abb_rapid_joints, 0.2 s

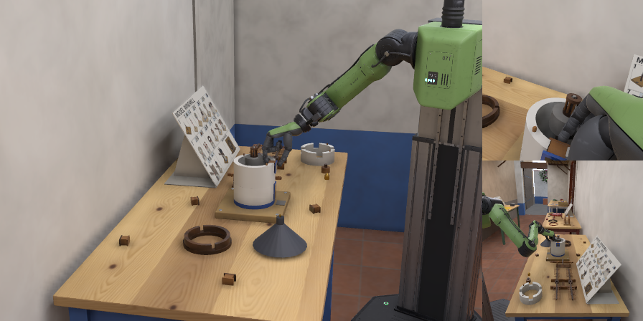R joints -10 47 129 -87 94, 446 -392 965, 41 0 -91, 40 -90 18, 15, tips 16 25 124, 16 67 125, 6 45 63, -10 43 56. Torso joints 746. Base. Camera 2050 622 1643, -77 -54 -34, -58 82 0
MoveAbsJ [-10.0,46.8,129.0,-87.5,94.0], vmax, fine, tool0;
g_MoveTo 15.5;
Set_thumb [16.2,25.2,124.3];
Set_index [15.9,66.5,125.1];
Set_middle [6.4,44.8,62.5];
Set_ring [-10.1,43.0,55.7];
Set_torso [746.5];
Set_base [0.0,0.0,0.0];

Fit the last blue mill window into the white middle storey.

MoveAbsJ [-9.7,47.9,131.4,-90.6,94.2], vmax, fine, tool0;
g_MoveTo 17.8;
Set_thumb [16.3,25.7,124.3];
Set_index [15.9,71.5,125.1];
Set_middle [6.3,44.8,62.5];
Set_ring [-10.1,43.0,55.8];
